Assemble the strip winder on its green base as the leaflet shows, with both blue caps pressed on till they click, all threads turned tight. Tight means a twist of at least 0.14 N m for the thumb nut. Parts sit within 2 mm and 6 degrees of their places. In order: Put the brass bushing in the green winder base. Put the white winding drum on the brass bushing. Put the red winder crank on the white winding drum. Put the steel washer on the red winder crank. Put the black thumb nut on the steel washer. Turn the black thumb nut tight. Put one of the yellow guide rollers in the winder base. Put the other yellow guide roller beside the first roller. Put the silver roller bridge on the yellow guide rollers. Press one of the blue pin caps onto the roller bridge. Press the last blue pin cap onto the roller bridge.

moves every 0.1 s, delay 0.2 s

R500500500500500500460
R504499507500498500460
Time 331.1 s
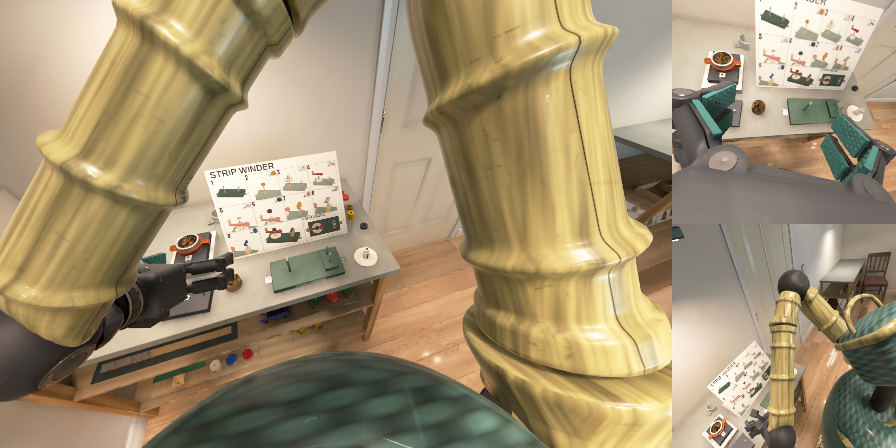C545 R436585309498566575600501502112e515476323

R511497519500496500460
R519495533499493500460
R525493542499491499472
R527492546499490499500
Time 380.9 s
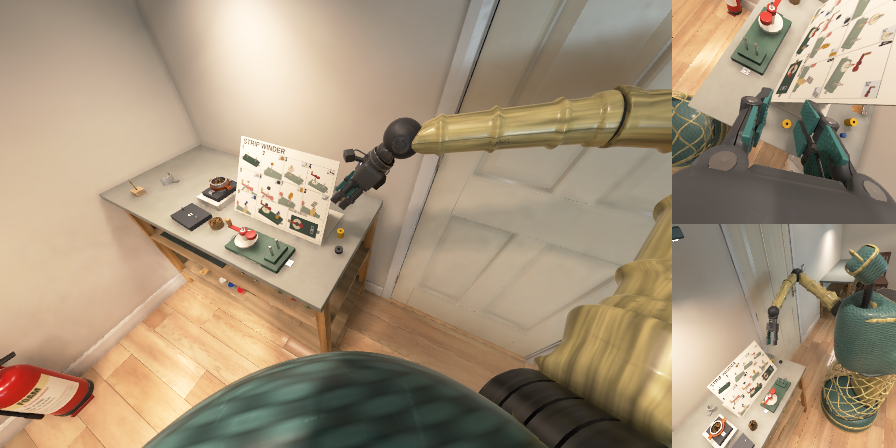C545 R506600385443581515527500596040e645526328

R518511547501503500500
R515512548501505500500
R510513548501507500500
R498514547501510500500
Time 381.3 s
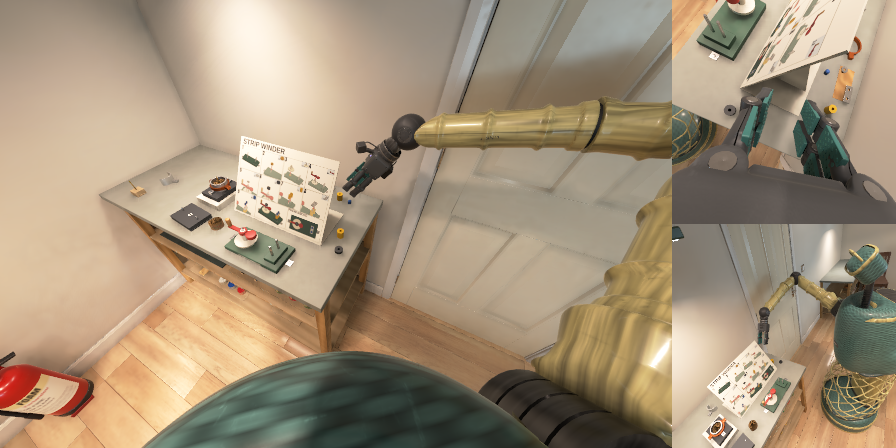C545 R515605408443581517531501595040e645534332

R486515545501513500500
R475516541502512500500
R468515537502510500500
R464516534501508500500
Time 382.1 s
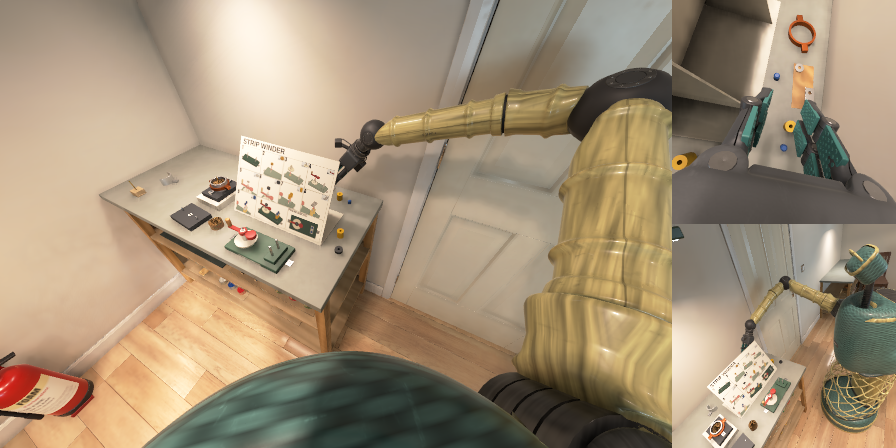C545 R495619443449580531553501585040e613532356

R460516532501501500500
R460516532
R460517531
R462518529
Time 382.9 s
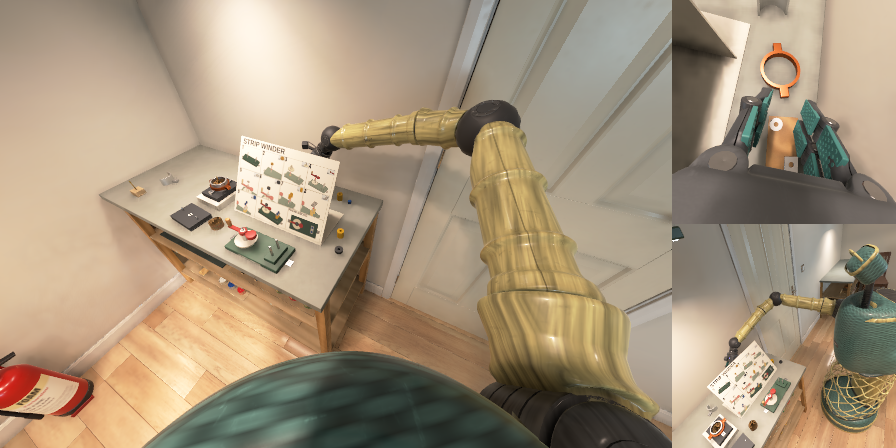C545 R465635468450581531554501584040e578551373

Re497498500
hold
hold
R502510497501500500500
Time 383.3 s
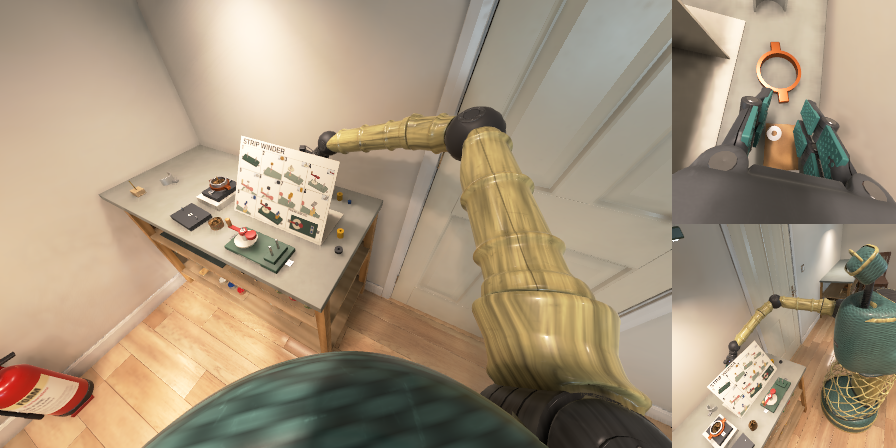C545 R464638469450580532554500584040e576551374

R505520495
R504521495
R502515498
R500508499
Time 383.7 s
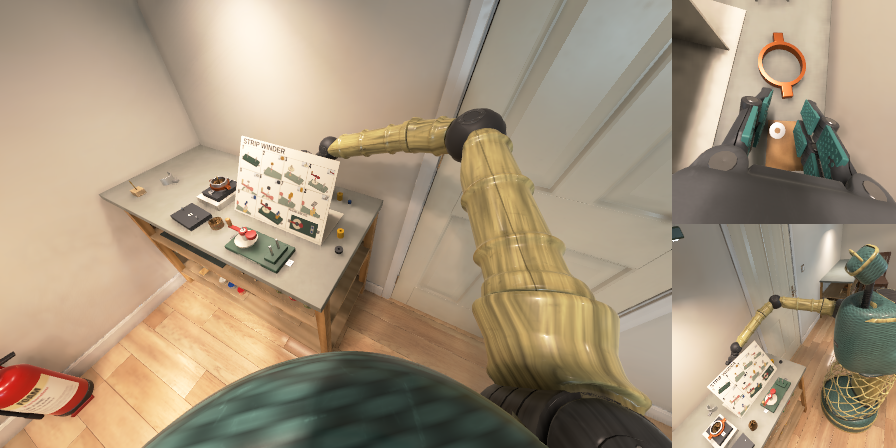C545 R465644468449580533554500584040e577554374

hold
hold
R500499500500500500471
hold
hold
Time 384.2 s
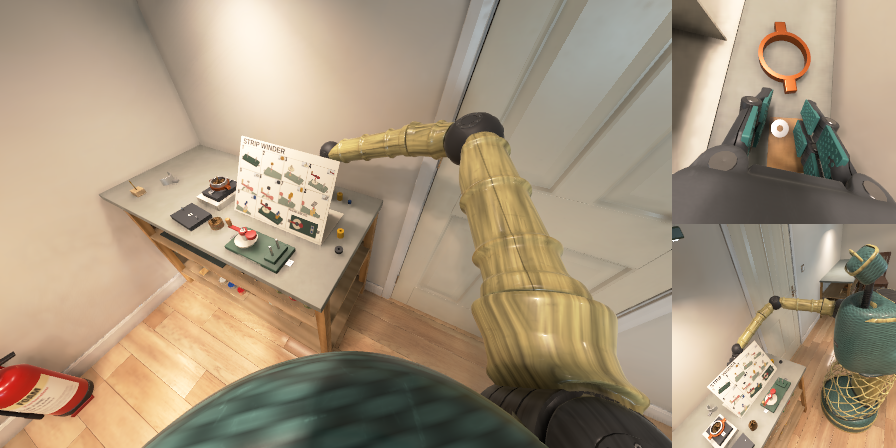C545 R466647468449580533554500584040e577555374

hold
hold
hold
R499486500
R499471499
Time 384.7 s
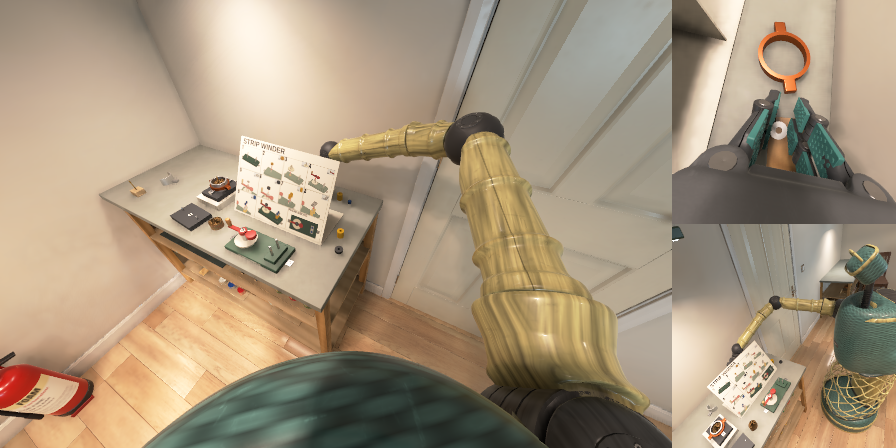C545 R466646468449580533554500584021e577555374

R498456497
R497450494e504470493
R495446492
R493447490
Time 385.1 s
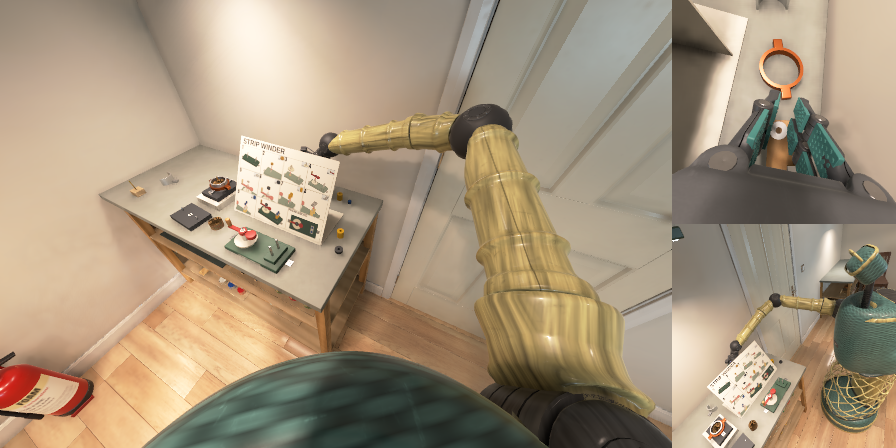C545 R465633467449579533554499584021e579545372

R491448488
R491448488
R490448486
R489449484500501500500e498468488
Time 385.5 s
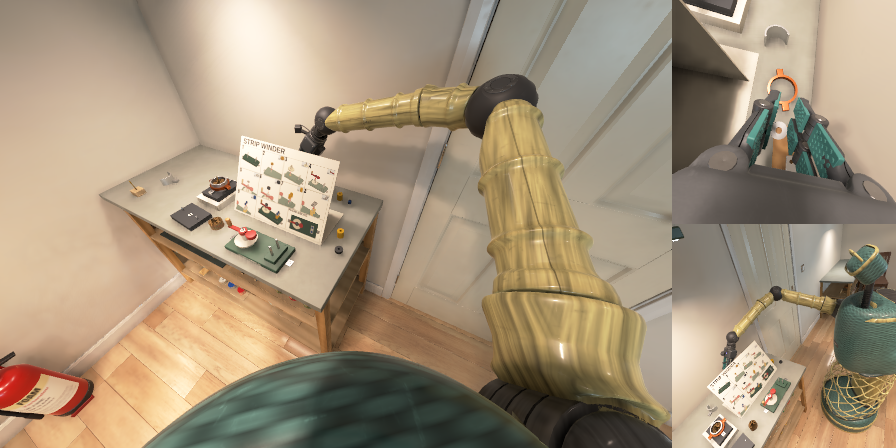C545 R462610462449580533554499584021e580532368

R488451481e496466487
R485454477500501500500
R481461471499502500500
R478470464499503499500
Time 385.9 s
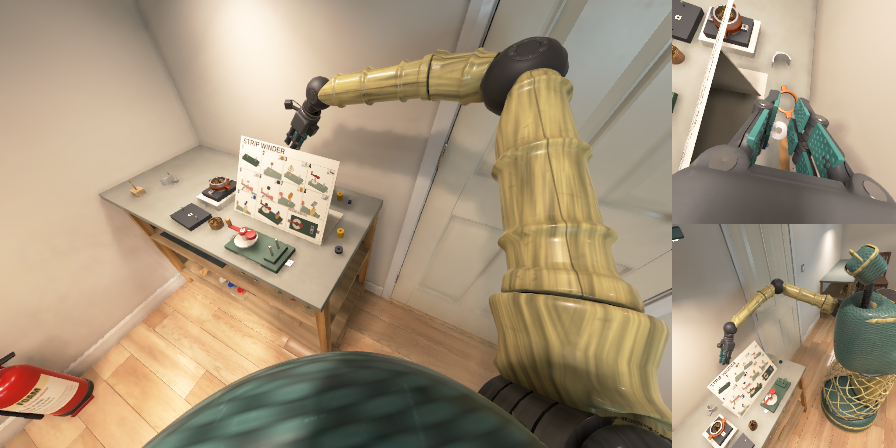C545 R457588455450579534555499583021e580518362

R475486459500505499500
R474501457500506500500
R475515457500505500500
R478524460500505500500
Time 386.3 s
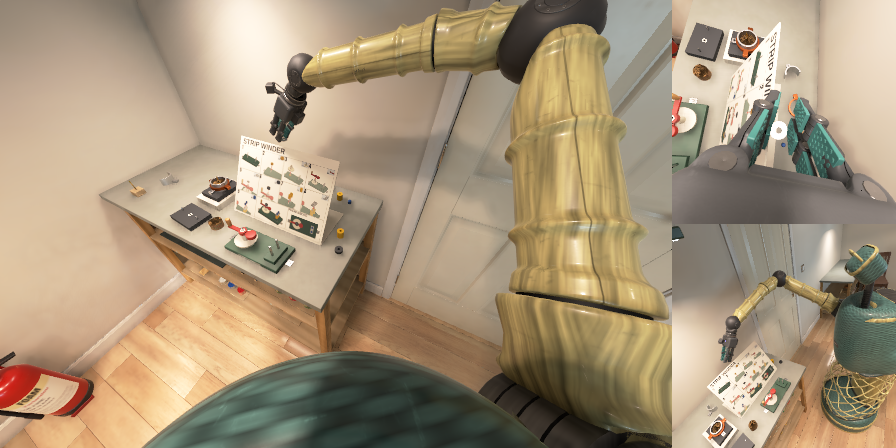C545 R449578441452580536559499581021e576507357

R478529461500505500500e464472484
R477529461500505500500e457472482
R478529461500504499500e453473480
R478530462500503499500e448476478
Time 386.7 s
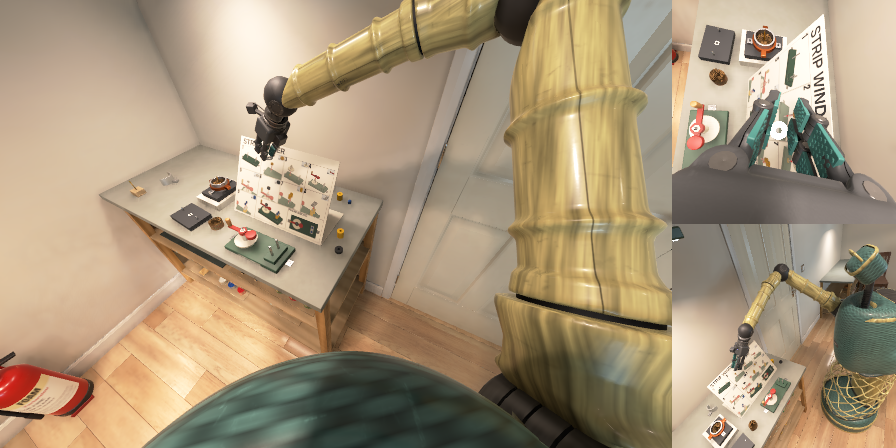C545 R437589420454579540566500575021e558491348

R479530462500503500500e443478475
R479531462e439481471
R478531463500501500500
R478532464
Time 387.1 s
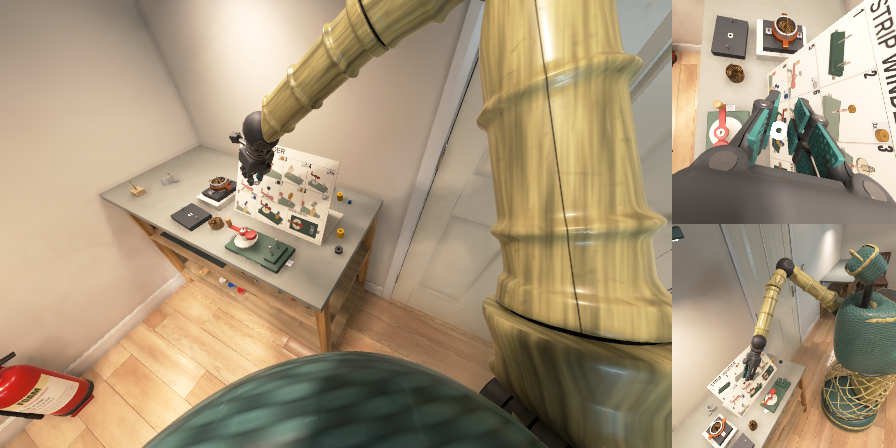C545 R428602404457579543570500572021e534481336

R480534465499501500500
R482535468
R488531479
R494524490
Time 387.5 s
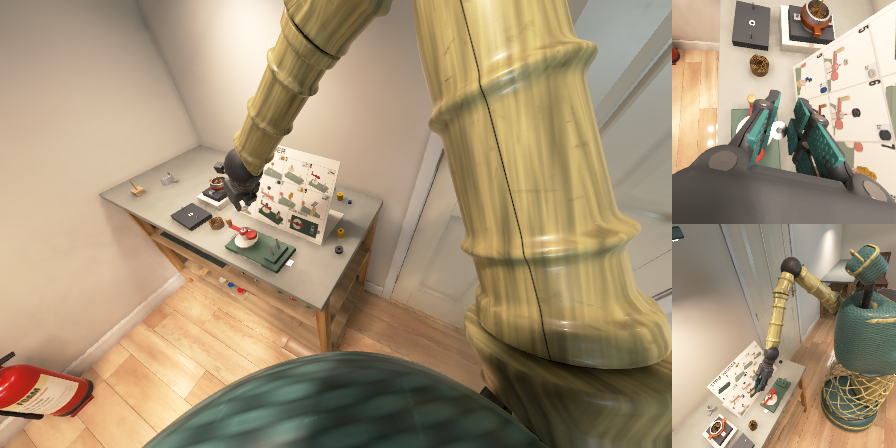C545 R419617388458580543570499571021e520485336

R498513496
hold
hold
hold
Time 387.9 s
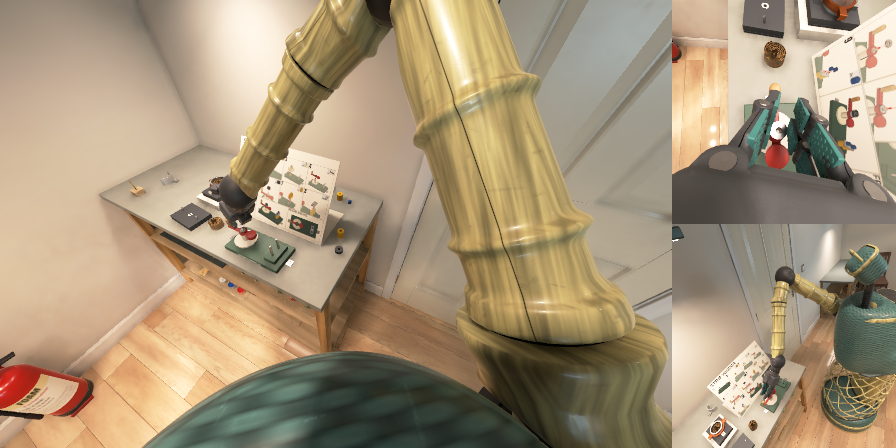C545 R417625384457580542570500571021e520491341

R500501499
hold
R501502498
R501503498
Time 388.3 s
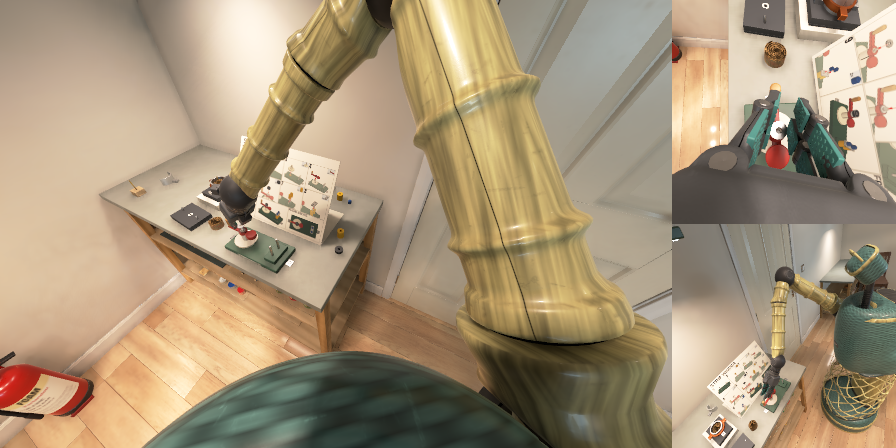C545 R417626383457580542570500571021e520491342

R500504499
R500505500
R500506500
R500507500
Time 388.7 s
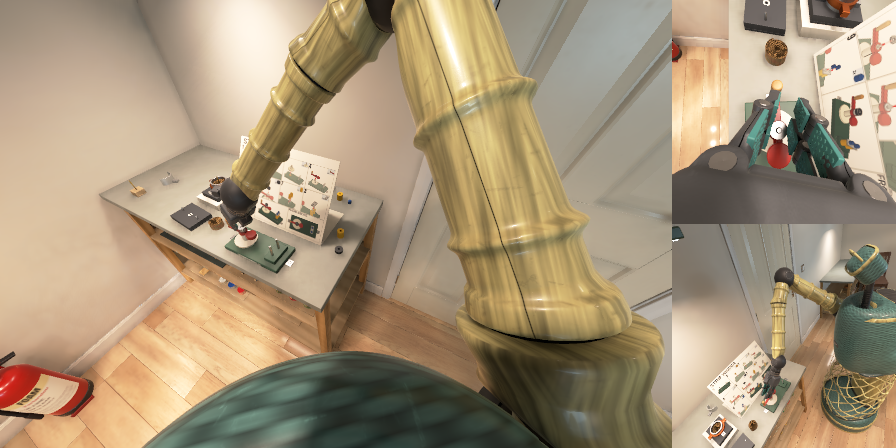C545 R417627383457580542570500571021e520492343

hold
hold
hold
R499501500501500500525
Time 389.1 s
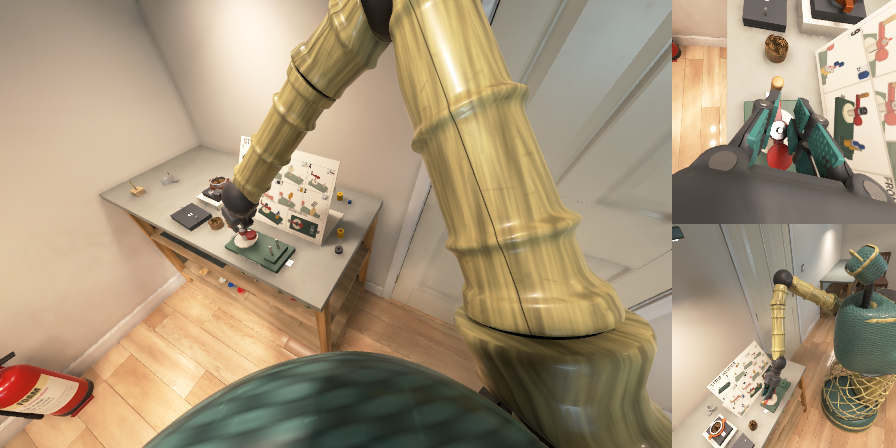C545 R417629383457580542570500571021e521494344

hold
R500501500500500500500
hold
hold
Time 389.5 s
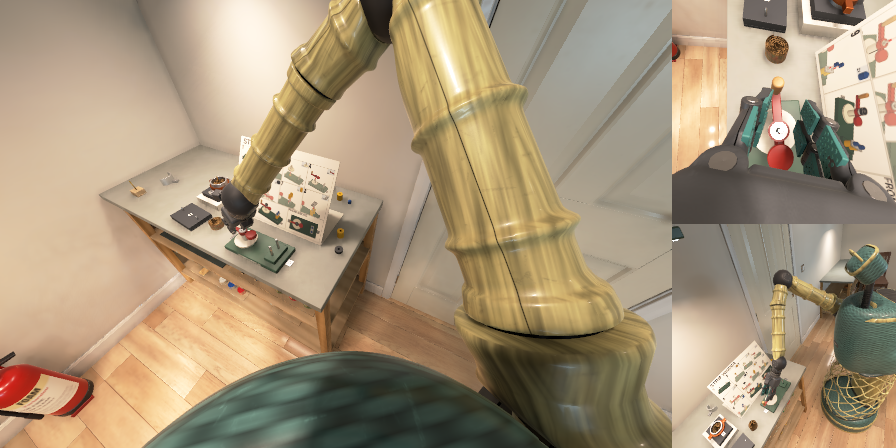C545 R417629383457580543570500571046e521494345

hold
hold
R503488499
R509477499499499499500
R524481497498494495500e495464465
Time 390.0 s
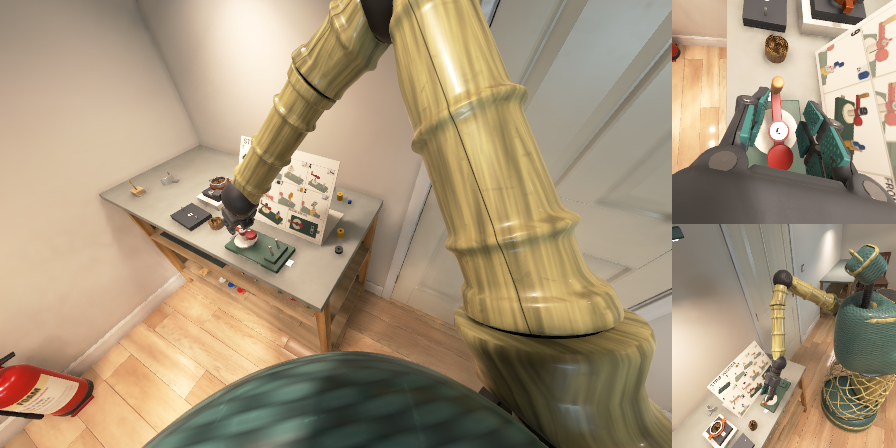C545 R417628383457580543570500571046e522493343

R537493495496490491500e479460452
R534499496496491492500e469467451
R525500498498494494500e484482472
R521502498498495495500e511496500
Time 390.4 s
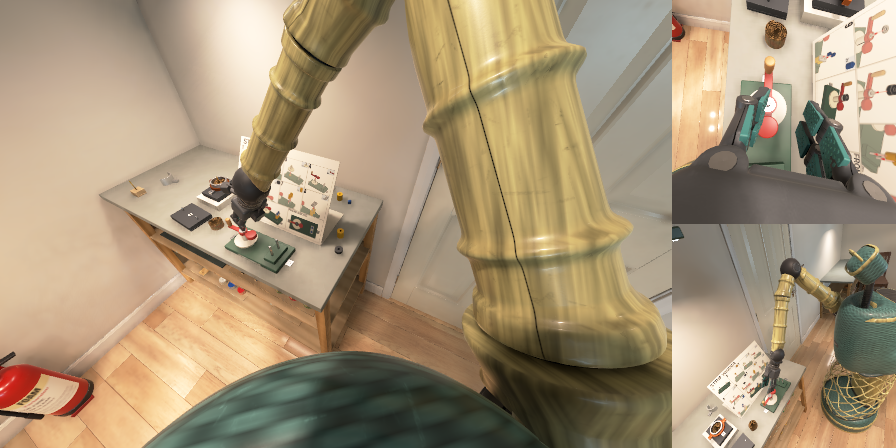C545 R430623382460585535562497579046e516478327

R521504497498495495500e533505519
R522504497498495495500e544509527
R531504496497492494500e554512529
R541504494495489491500e564514529
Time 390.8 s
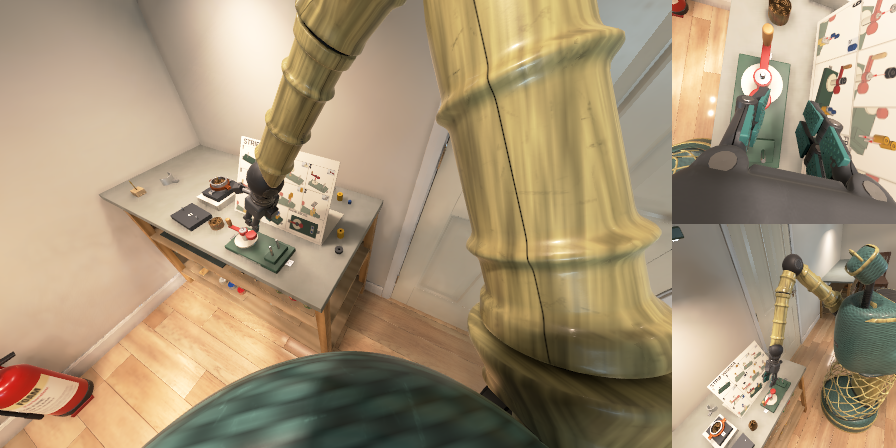C545 R439624381464588530555494583046e526478331

R549505493494488490500e571519529
R551505494494487489500
R552505493495487489500
R552504493495487489500
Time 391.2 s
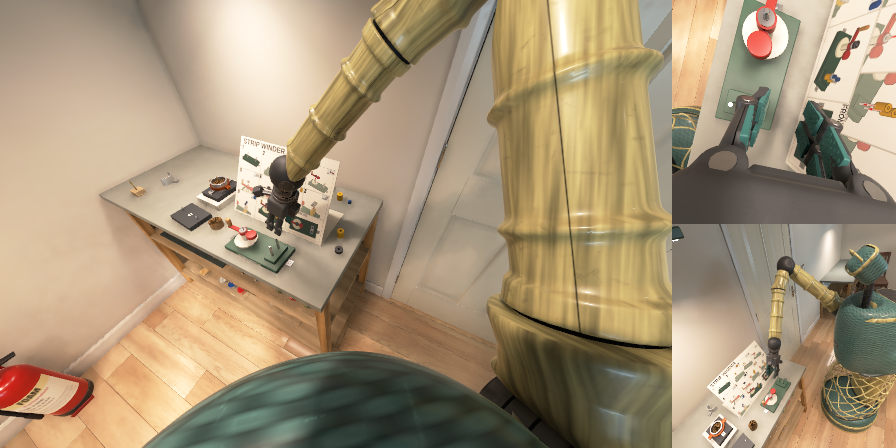C545 R459626379473594518539493592046e555486343

R551503494495487489500
R551504494495487488500e541513503
R551506495495487488500e533509500
R549507495495487488500e529508499
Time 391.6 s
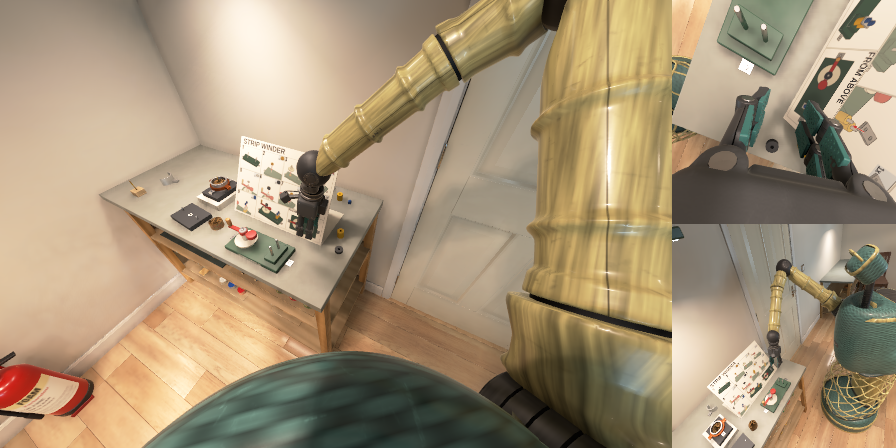C545 R482627376486599508519495598046e577492346

R541514495496490490500e518510502
R531524497497493493500e506511506
R518528499498496496500
R507526500
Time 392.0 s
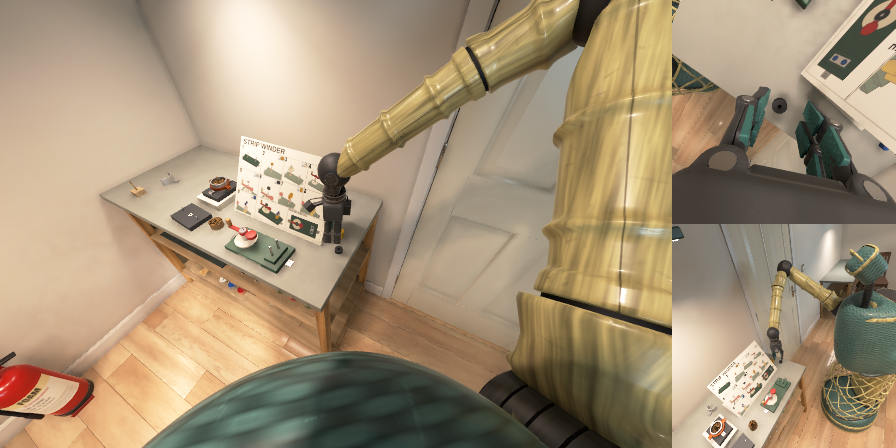C545 R500634374498600501503499600046e586497347

R501517500
R500506500
hold
hold
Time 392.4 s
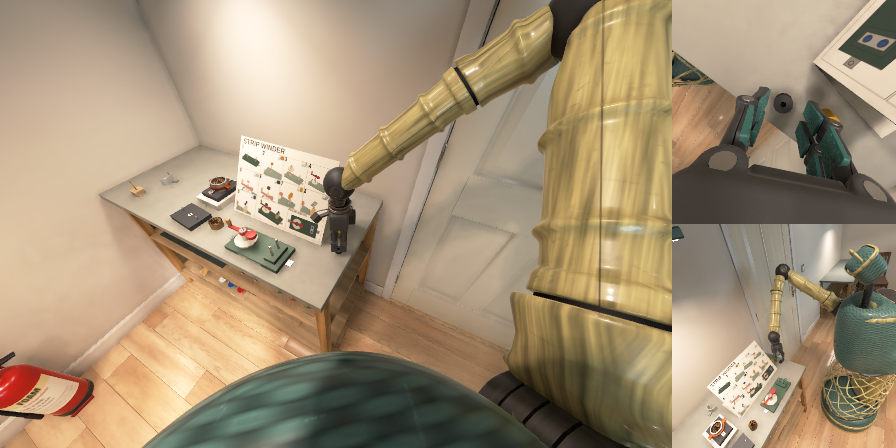C545 R502641374500600500502500600046e584500350

R499511500
R498522499500500499500
R499523499
R499516500
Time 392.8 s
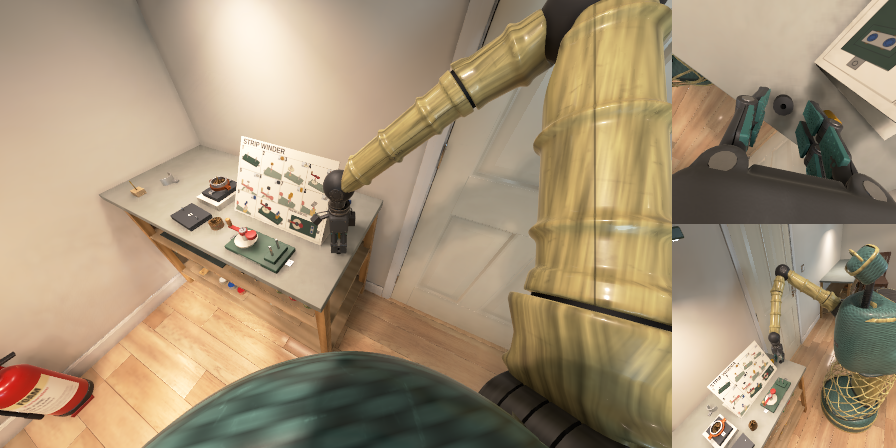C545 R501646374500600500502500600046e581502353

R500508499
hold
hold
hold
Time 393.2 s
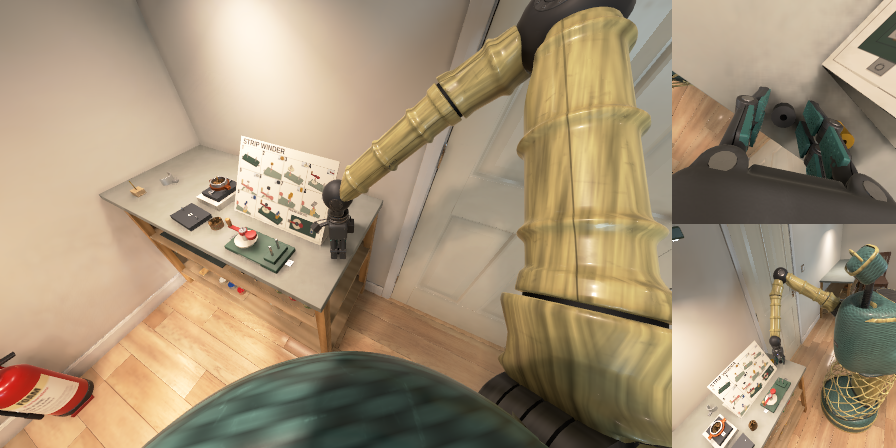C545 R501651374501600500502500600046e579504355

R500500500500500500471
hold
hold
hold
hold
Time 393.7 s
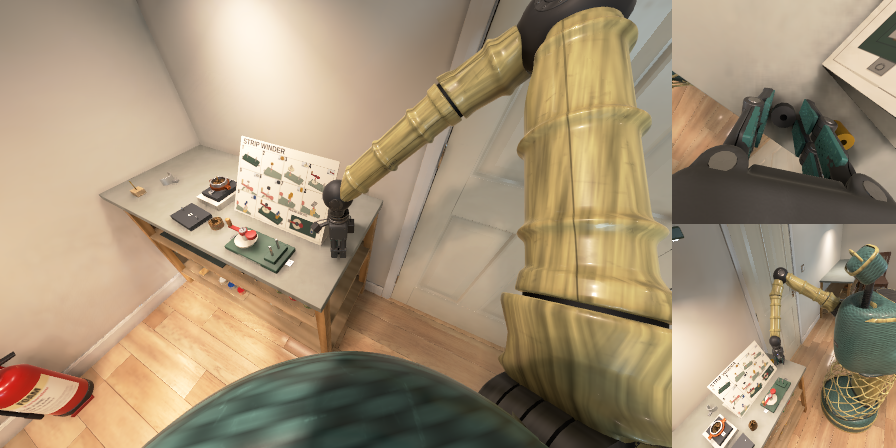C545 R501651374500600500502500600026e579504355

hold
R499500500500500500490
hold
hold
hold
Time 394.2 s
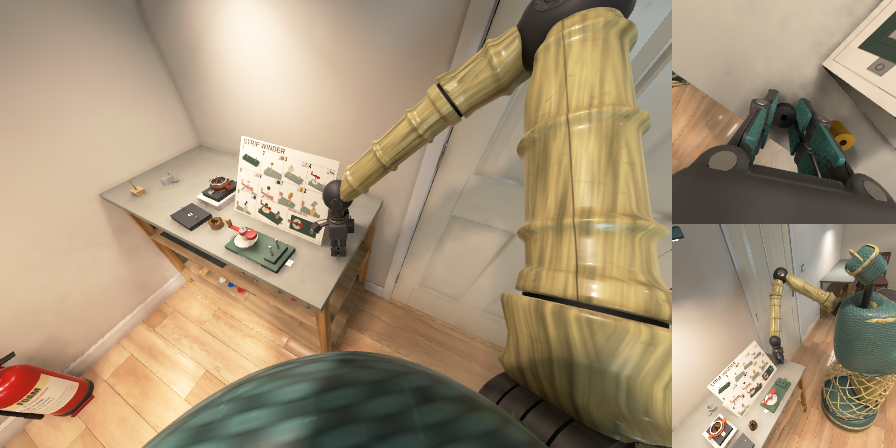C545 R501651374500600500502500600025e579504355

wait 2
R499486500
R496472500500499500500
R487466501500495500500
R477470503500490500500e495491495
